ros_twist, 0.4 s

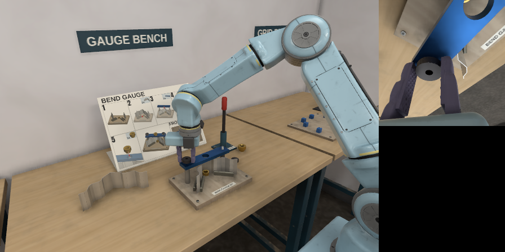R 517 201 112, 0 -1 -100, -68 -74 1, 31. Camera -10 550 492, 77 -51 -39, -56 -83 -3

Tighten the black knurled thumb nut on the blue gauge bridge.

twist: {linear: {x: -0.012, y: 0.023, z: -0.002}, angular: {x: 0.00, y: -0.02, z: -1.89}}
gripper: {position: 0.000}
